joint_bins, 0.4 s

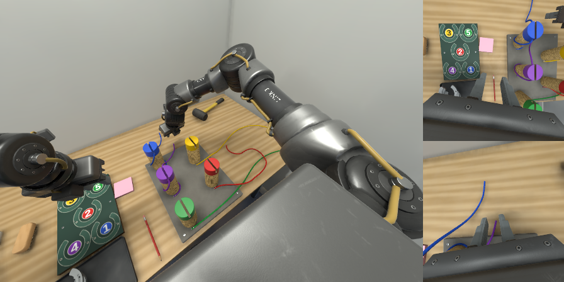R joints 99 18 -123 86 -45 -14 -32, 680 -148 899, 48 9 -87, 18 -98 0, 25. L joints 127 19 -105 137 -68 4 17, 421 120 1076, 31 -6 -95, -20 -98 -1, 32. Torso joints 733. Base. Camera 117 -43 1428, 56 -36 -74, -54 -84 0

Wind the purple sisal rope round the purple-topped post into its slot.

149 139 137 161 108 127 146 66 128 128 128 128 128 128 128 74 128 128 128 128
